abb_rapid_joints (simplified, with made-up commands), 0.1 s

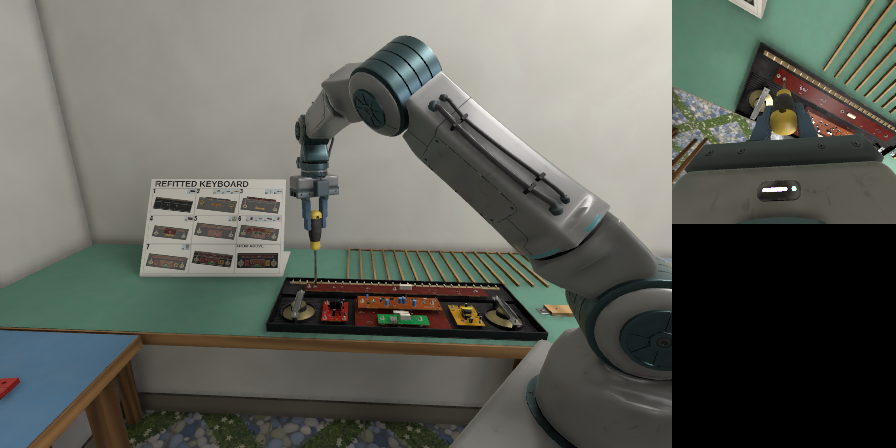R joints -27 47 -50 74 36 76 -13, 658 -8 198, -2 1 -100, -18 -98 -1, 31. Torso joints 493. Base. Camera 45 465 445, 71 -63 -30, -66 -75 1
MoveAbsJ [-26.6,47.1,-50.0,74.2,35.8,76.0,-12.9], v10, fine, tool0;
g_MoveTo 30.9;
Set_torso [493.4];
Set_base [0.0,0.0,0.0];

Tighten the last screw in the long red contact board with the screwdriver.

MoveAbsJ [-26.6,47.1,-50.1,74.3,35.7,75.8,-12.9], v20, fine, tool0;
g_MoveTo 22.4;
